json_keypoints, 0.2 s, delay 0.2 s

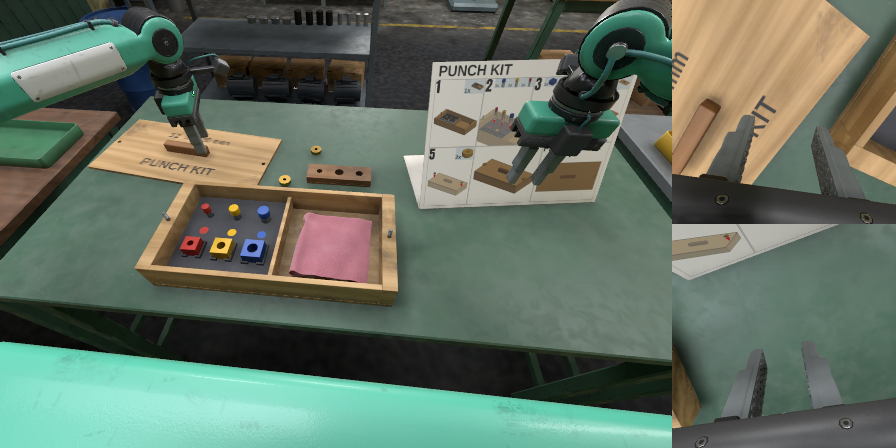R 520 -278 979, -1 1 -100, 0 -100 -1, 30. L 638 362 917, 1 -1 -100, -96 -29 -1, 48. Base. Head 6 53. Camera 129 8 1319, 60 6 -80, 10 -100 0
{"right": {"points": [520.9, -278.7, 1098.8, 519.8, -253.0, 978.9, 519.9, -303.0, 978.7]}, "left": {"points": [636.4, 363.1, 1037.3, 605.1, 352.4, 917.1, 670.3, 372.5, 917.6]}, "base": [0.0, 0.0, 0.000], "head": [0.099, 0.919]}

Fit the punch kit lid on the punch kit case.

{"right": {"points": [520.8, -278.3, 1098.5, 519.7, -252.7, 978.6, 519.8, -302.7, 978.4]}, "left": {"points": [711.2, 448.7, 1034.0, 676.5, 450.9, 914.2, 744.6, 447.4, 913.7]}, "base": [0.1, 0.2, 0.000], "head": [0.098, 0.919]}
